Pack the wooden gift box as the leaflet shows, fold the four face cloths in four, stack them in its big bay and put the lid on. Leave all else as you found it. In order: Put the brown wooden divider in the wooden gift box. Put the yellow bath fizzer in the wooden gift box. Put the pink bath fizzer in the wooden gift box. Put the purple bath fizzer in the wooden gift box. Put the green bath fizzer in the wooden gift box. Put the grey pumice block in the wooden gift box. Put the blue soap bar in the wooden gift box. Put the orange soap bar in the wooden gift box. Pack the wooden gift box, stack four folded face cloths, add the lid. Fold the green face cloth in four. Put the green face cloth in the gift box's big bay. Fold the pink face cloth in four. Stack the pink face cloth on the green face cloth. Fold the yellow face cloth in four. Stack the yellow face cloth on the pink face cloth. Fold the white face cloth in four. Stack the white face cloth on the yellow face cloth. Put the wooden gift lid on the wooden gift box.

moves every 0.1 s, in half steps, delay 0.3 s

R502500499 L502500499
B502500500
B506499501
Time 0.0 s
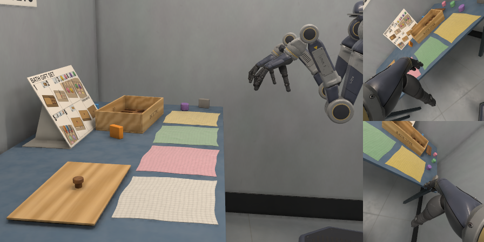C515 R602574717500600500405500530096t515488623i521606624m504606625r487607622l472604602e678579697 L590564609500600500595500470096t515512623i521394624m504394625r487393622l472396602e648580590

R500502500 L500502500 B511498503
B517497504
B522496505
B528495506
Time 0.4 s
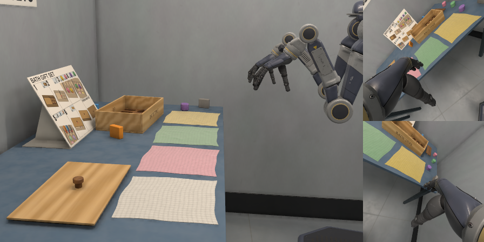C515 R601574717500600500404500530096t515488623i521606624m504606625r487607622l472604602e677579697 L589563609500600500596500470096t515512623i521394624m504394625r487393622l472396602e647580590

B533495507
B537494508
B541494509
B545493510
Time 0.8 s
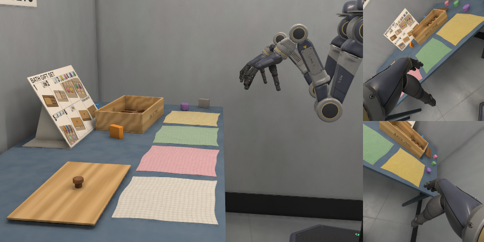C515 R590574720500600500404500528096t515488623i521606624m504606625r487607622l472604602e668579701 L579564612500600500596500472096t515512623i521394624m504394625r487393622l472396602e639580594

B549492511
B553491511
B555491512
B557491513
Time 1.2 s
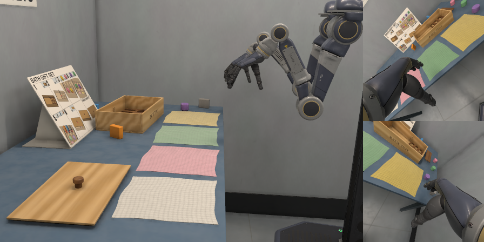C515 R570574725500600500403500525096t515488623i521606624m504606625r487607622l472604602e649579708 L562564617500600500597500475096t515512623i521394624m504394625r487393622l472396602e624580600

B559491513
B560491513
B561491513
B561491513
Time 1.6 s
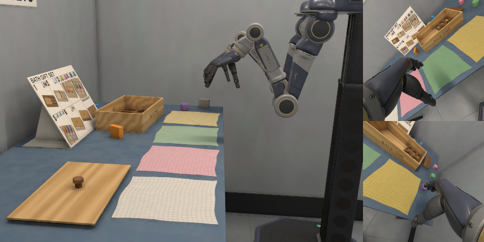C515 R544574731500600500402500521096t515488623i521606624m504606625r487607622l472604602e624579717 L540564623500600500598500479096t515512623i521394624m504394625r487393622l472396602e603580608

B561490513
B560490513
B558491513
B556491513
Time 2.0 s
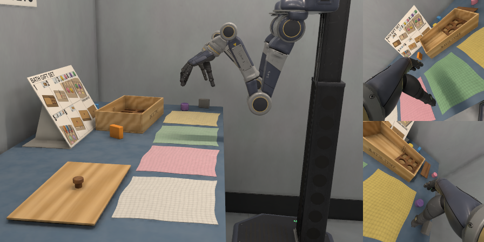C515 R515574736500600500402500517096t515488623i521606624m504606625r487607622l472604602e596579725 L516564628500600500598500482096t515512623i521394624m504394625r487393622l472396602e579580615

B554491512
B552492511
B548493510
B544493510
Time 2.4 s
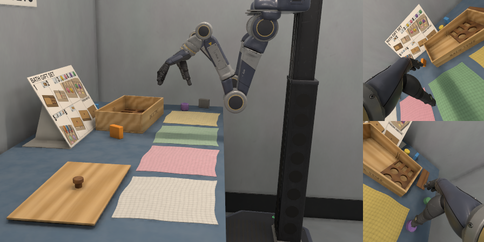C515 R487574740500600500401500514096t515488623i521606624m504606625r487607622l472604602e569579732 L493564632500600500599500486096t515512623i521394624m504394625r487393622l472396602e556580622

B540493509
B536494508
B531495507
B526496505
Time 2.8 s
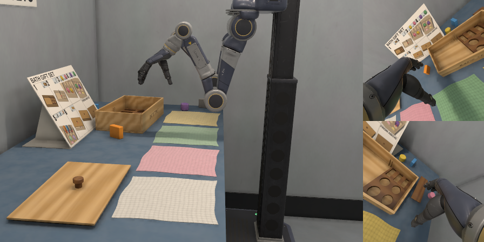C515 R465574742500600500401500510096t515488623i521606624m504606625r487607622l472604602e546579737 L474564634500600500599500490096t515512623i521394624m504394625r487393622l472396602e537580626

B520497504
B515498503
B510498502
hold
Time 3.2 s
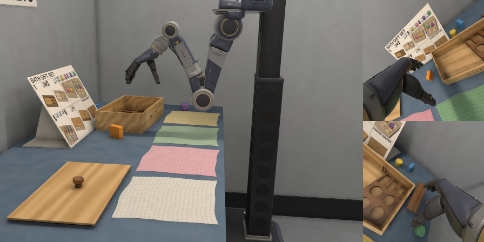C515 R450574744500600500400500508096t515488623i521606624m504606625r487607622l472604602e529579740 L461564636500600500600500492096t515512623i521394624m504394625r487393622l472396602e522580630

hold
hold
hold
hold
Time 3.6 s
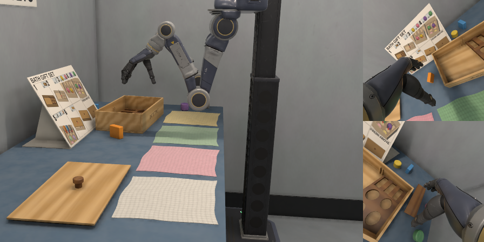C515 R447574744500600500400500508096t515488623i521606624m504606625r487607622l472604602e526579741 L459564636500600500600500492096t515512623i521394624m504394625r487393622l472396602e520580630

hold
hold
hold
B503500500
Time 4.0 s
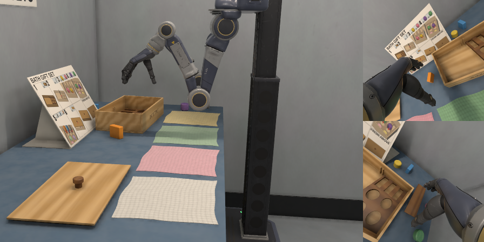C515 R448574744500600500400500508096t515488623i521606624m504606625r487607622l472604602e526579741 L459564636500600500600500492096t515512623i521394624m504394625r487393622l472396602e520580630

B513500500
B526500500
B537500501
B540500501
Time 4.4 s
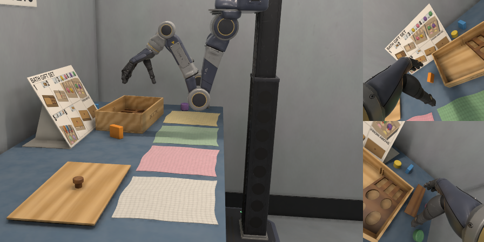C515 R447574744500600500400500508096t515488623i521606624m504606625r487607622l472604602e526579741 L458563636500600500600500492096t515512623i521394624m504394625r487393622l472396602e520580630

B536500500
B526500500
B512500500
hold
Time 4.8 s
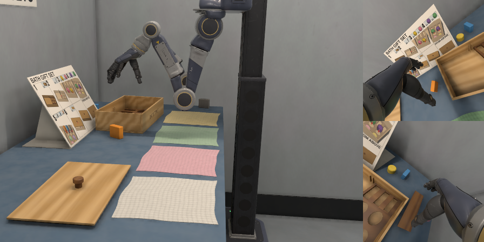C515 R430574745500600500400500508096t515488623i521606624m504606625r487607622l472604602e511579742 L442564637500600500600500492096t515512623i521394624m504394625r487393622l472396602e506580631

hold
hold
hold
hold
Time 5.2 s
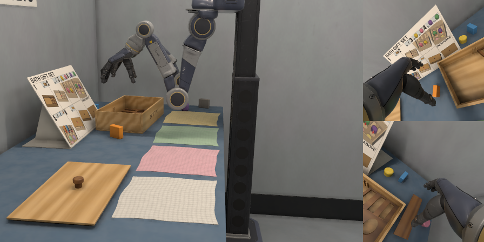C515 R426574746500600500400500508096t515488623i521606624m504606625r487607622l472604602e504579743 L438564638500600500600500492096t515512623i521394624m504394625r487393622l472396602e499580632

hold
hold
R501502502500494500500t500501500r500499500 L507498506503506503500t500498501i500502501m500502500r500502500l500501501
R499506504500486500500l500499501 L510496511507514506500t500493502i500503501r500505500l500503502
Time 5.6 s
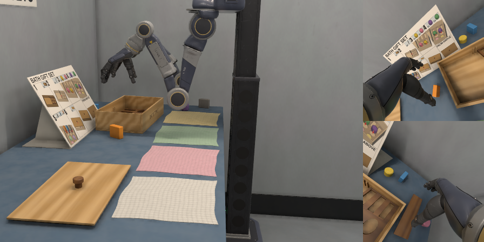C515 R426574746500600500400500508096t515488623i521606624m504606625r487607622l472604602e505579743 L437564638500600500600500492096t515512623i521394624m504394625r487393622l472396602e499580632

R496510507500478500500t500505501i500497501m500498500r500499500 L514494516508522508500t500497501m500503500r500503500l500502501
R496510509500472502500t500501501i500498501r500499500 L517492521512526509500t500492502i500507502m500504500r500505500l500504502
R496510509500468502500 L519492523514528512500t500483503i500512502m500507500
R495512511500468500500i500499500m500498500r500498500l500499500 L518492525514530512500t500496500i500504500m500505500r500505500l500502501
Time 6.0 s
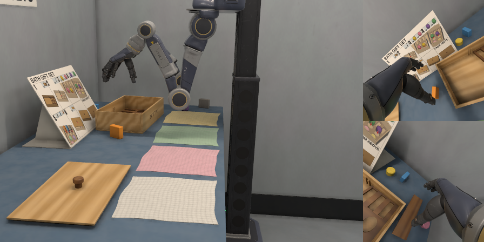C515 R426575746500600500400500501096t515489623i521606624m504606625r487606622l472604603e504579743 L439563639498600503599503485096t515508624i521397625m504395625r487397622l472397603e500580632

R495512511500470500500r500499500 L516492525514530512500i500500499m500504500
R496512509500470500500t500501501r500499500l500499501 L517492523514530512500t500501499i500498499r500505500l500501501
R496512509500470500500m500499500r500499500 L519492523514530510500t500503499m500503500r500503500
R496512509500468500500i500503499m500499500 L517492523514530510500t500496500i500502500r500505500l500503501
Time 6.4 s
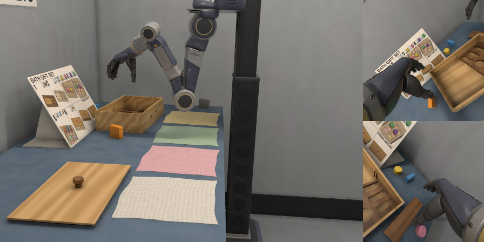C515 R424577748500600500403500477096t515490624i521601626m504604625r488604622l472602603e504578745 L442561645491599514592514464079t515498626i521405626m504402625r488401622l473404606e504581632

R495512511500468500500m500499500r500499500 L517494523514530510500t500483501i500509501m500506500
R494510509500470502500t500501500i500502499m500498500r500498500l500499501 L517492523514530512500t500498499i500503499r500505500l500503501
R496510509500470502500t500505501i500503499 L517492523514530512500t500501499i500502499m500505500l500502501
R496512509500470500500t500502500m500498500 L517492523514530510500t500504499i500501499m500505500r500505500l500504502
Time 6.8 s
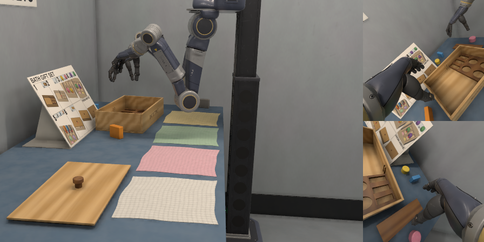C515 R422580751500600500413500451094t515491624i521598626m504602625r488603622l472602604e500576749 L446558652487595528578527444075t515496625i521407626m504406625r488407622l473406607e509582632

R496512509500470500500t500504501 L517492523514528510500t500498500m500501500r500503500
R496512509500470500500t500508501i500501499m500497500r500499500l500501500 L514494524514528512500t500486500i500508501m500503500r500504500l500505501
R496512509500470500500t499500500i500503499m500499500 L514494524514530512500t500499500i500504500m500503500r500503500l500503500
R495510511500468500500t500504500m500499500r500498500l500499500 L517492523514530510500t500498500i500505500m500505500r500505500l500502500
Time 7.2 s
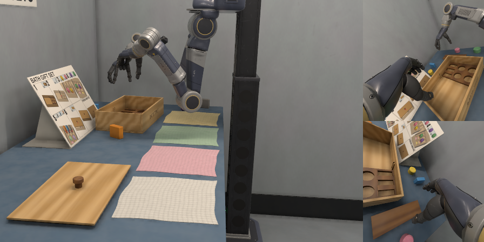C515 R421582753500600500424500435089t515495625i521598627m504601625r488601622l472599605e498575751 L448556657487591539563538433070t515495625i521410625m504412625r488412622l472409609e510582632

R494512509500468500500t500496499l500499500 L517492523514530510500t500501500i500503500m500505500
R494512509500470500500t500498499i500503498m500499500r500498500 L514494524514530512500t500491499i500504500m500501500r500504500l499501499
R496512509500470500500 L514494524514530512500t501477496i500510499m500504499r500503500l499501498
R496510509500470500500m500498500l500499501 L516492525514530512500t500497500i500505500m500505500r500505500l499499498
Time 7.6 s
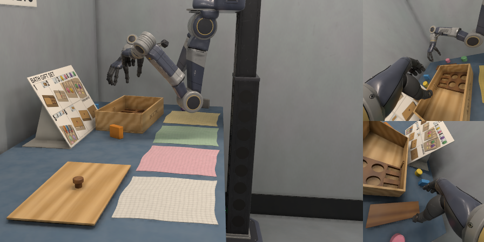C515 R419584755500600500442500418084t515499625i521597627m504599625r488600622l472599605e493572755 L452554662490585551544550425059t515490625i521416625m504415625r488416622l473417611e511582632

R496510509500470500500i501503498r500499500 L516492525514530510500t500502500l499502498
R496512509500470502500t500501500i501504498r500498500 L516494525514530510500t499506501i500502500m500504500r500505500l500501499
R496512509500468502500t500504501i500507498 L514494524514530512500m500505500l500504500
R496510509500470500500t500511501i500503499m500497500r500499500 L515492522514528512500t500493500i500504500m500501500l500503500
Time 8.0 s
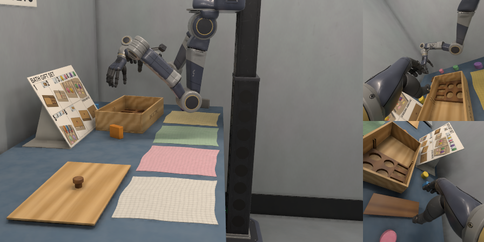C515 R418587757500600500463500407085t515496624i520596627m504598625r488598622l472599605e489568758 L455552669495579561521561423041t515478624i521424625m504420625r488421622l473418610e510582632

R496508507500476500500t500501500i500503498m500499500 L512494518510522509500t500499500i500501500m500502500
R499506506500484500500t500497499 L509496513507516506500t501494500i500503500m500501500
R501504502500492500500i500504498m500501500 L506498508503510503500t500503500i500499500
R502502500
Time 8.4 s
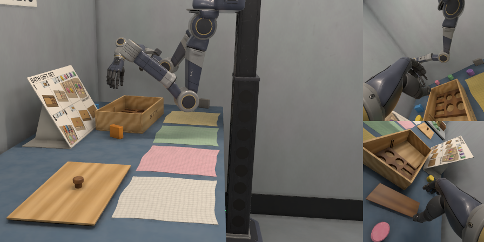C515 R416589759500600500485500401078t515503625i521596627m504596625r488597622l472598606e484563762 L458550674504572569499569428038t515479624i521427625m504424625r488425622l472422609e507582632

Rt500499500
Ri501505498
Rt500507501m500498500
Rt501500500i500506498m500501500
